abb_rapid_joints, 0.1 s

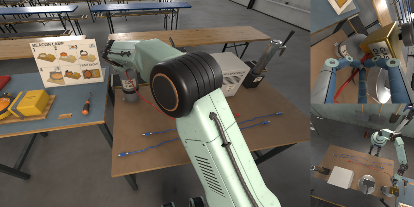R joints -26 35 66 -47 35 120, 718 250 350, 74 -6 -67, 27 -89 37, 12, tips 0 -12 133, 11 7 132, -14 8 133. Torso joints 248. Base. Head -10 48. Camera 51 196 755, 66 -12 -74, -17 -98 0
MoveAbsJ [-26.4,35.2,66.0,-47.1,35.3,119.6], vmax, fine, tool0;
g_MoveTo 11.9;
Set_thumb [0.0,-12.5,132.6];
Set_index [11.4,7.1,132.4];
Set_middle [-13.7,8.3,133.0];
Set_torso [248.2];
Set_base [0.0,0.0,0.0];
Set_head [-10.0,47.9];

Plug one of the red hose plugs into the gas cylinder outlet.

MoveAbsJ [-26.2,36.5,63.5,-45.8,36.0,117.9], vmax, fine, tool0;
g_MoveTo 0.0;
Set_thumb [0.0,-10.2,130.9];
Set_index [7.1,4.1,129.9];
Set_middle [-8.3,5.1,130.1];
Set_base [0.1,0.0,0.0];
